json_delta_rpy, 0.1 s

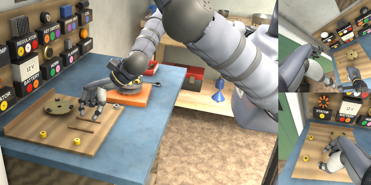R 588 139 81, 15 44 -89, 94 -34 0, 18, tips 15 24 124, 15 70 126, 6 44 74, -10 40 66, -21 39 60. L 580 119 443, 0 0 -100, -100 -9 0, 96, tips 15 12 123, 21 -106 124, 4 -106 125, -13 -107 122, -28 -104 102. Base. Camera 331 877 570, 12 -88 -46, -98 -17 6

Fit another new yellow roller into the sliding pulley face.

{"right": {"position": {"x": 3.3, "y": 13.8, "z": -9.0}, "rotation": {"roll": 1.7, "pitch": -0.6, "yaw": 1.2}, "grip": 0.19}}
